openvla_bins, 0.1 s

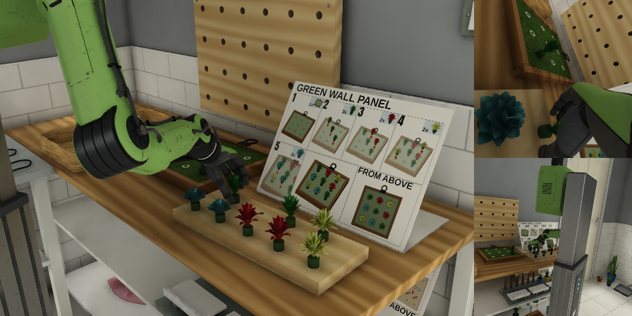R -9 79 1159, 44 85 30, 16 -40 90, 53, tips 15 13 124, 21 82 126, 4 80 125, -13 80 122. Base. Camera 549, -4 -93 -36

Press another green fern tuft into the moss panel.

128 128 128 128 128 128 120 128 129 128 128 126 128 128 127 128 128 127 128 128 128 128
